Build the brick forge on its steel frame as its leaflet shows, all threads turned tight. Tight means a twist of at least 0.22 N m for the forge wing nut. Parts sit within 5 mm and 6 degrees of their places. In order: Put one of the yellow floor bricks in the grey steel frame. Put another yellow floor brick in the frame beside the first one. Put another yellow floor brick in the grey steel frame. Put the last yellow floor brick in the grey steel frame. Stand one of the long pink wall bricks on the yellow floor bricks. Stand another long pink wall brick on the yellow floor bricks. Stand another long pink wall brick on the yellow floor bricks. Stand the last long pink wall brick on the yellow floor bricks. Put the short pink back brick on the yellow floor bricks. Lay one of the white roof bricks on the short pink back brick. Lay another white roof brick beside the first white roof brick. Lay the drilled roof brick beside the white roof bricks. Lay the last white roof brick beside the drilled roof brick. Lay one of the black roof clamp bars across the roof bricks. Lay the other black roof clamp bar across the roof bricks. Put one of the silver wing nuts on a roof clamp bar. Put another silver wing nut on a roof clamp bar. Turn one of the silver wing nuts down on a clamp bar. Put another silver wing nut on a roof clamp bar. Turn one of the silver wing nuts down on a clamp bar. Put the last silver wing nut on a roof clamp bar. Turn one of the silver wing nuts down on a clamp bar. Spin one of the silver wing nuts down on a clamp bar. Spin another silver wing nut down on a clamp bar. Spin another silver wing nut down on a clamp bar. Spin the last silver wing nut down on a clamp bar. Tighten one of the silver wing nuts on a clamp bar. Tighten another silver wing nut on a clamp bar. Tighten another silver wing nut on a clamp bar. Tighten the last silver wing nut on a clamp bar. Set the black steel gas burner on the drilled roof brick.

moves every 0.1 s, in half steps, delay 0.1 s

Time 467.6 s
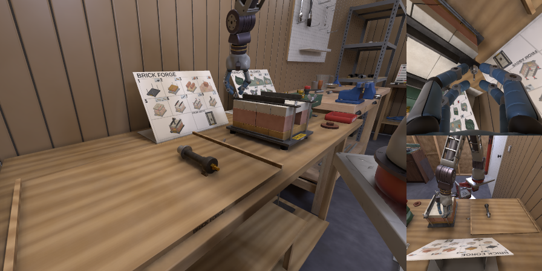C520 R536521454503596528401500513018t519483646i518517647m482517646r482484646e560408362

R501492506463498504500
R499494506463498504500
R499496504475500504500
hold
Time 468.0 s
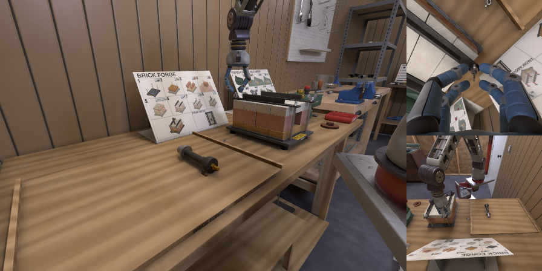C520 R536520454500600502401499512018t519483646i518517647m482517646r482484646e560415371

hold
hold
R500518500t500502500i500497500m500498500r500502500
R500532502t500504500i500495500m500496500r500504500
